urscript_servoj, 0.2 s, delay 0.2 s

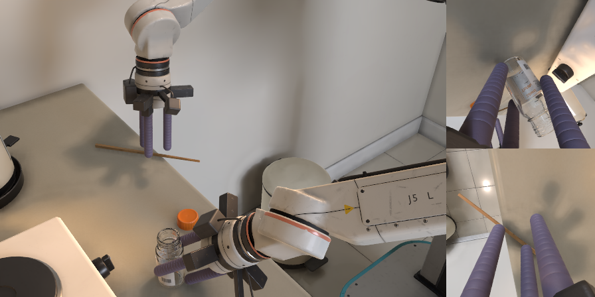R joints 102 63 67 86 79 78 -133, 679 -418 36, 17 15 -97, 74 63 23, 41. L joints 96 9 60 60 -36 -27 -57, 809 -133 41, 36 -64 -68, 92 14 37, 51. Torso joints 774. Camera 1068 317 665, -48 -63 -61, -79 61 1
servoj([1.7841, 1.1020, 1.1718, 1.4958, 1.3793, 1.3648, -2.3257]) # right
rq_move(165) # right
servoj([1.6713, 0.1514, 1.0500, 1.0546, -0.6329, -0.4783, -0.9938]) # left
rq_move(144) # left
set_torso([0.774])

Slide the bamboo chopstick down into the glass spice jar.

servoj([1.8668, 1.0485, 1.0706, 1.6227, 1.2501, 1.5606, -2.2083]) # right
rq_move(190) # right
servoj([1.6720, 0.1478, 1.0472, 1.0520, -0.6339, -0.4781, -0.9915]) # left
rq_move(172) # left
